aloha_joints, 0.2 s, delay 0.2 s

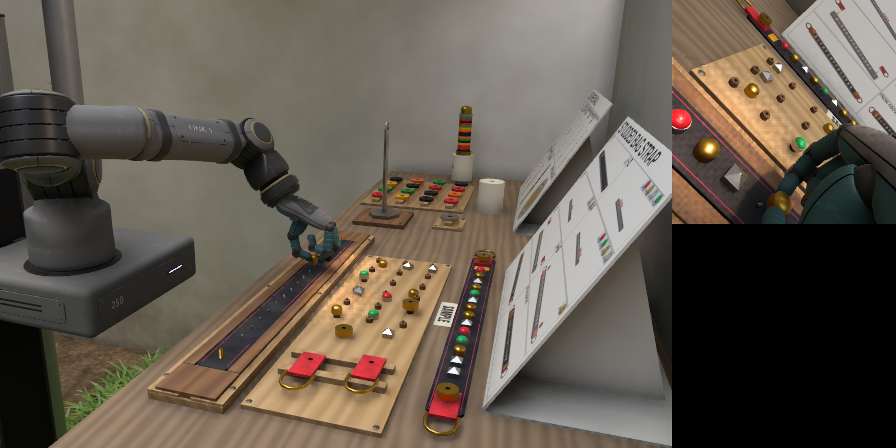R joints 59 71 93 132 -111 70 81, 449 104 806, 0 0 -100, 100 1 0, 5, tips 15 26 91, 16 49 91, 5 36 56. Torso joints 433. Base. Camera 778 -741 1140, -32 91 -28, 94 33 1
[1.029, 1.243, 1.619, 2.301, -1.944, 1.225, 1.418, 0.06, 0.015, 0.026, 0.091, 0.016, 0.049, 0.091, 0.005, 0.036, 0.056, 0.433, 0.000, 0.000, 0.000]

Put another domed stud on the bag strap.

[1.009, 1.244, 1.607, 2.297, -1.949, 1.227, 1.430, 0.00, 0.015, 0.029, 0.090, 0.016, 0.046, 0.090, 0.005, 0.036, 0.056, 0.433, 0.000, 0.000, 0.000]
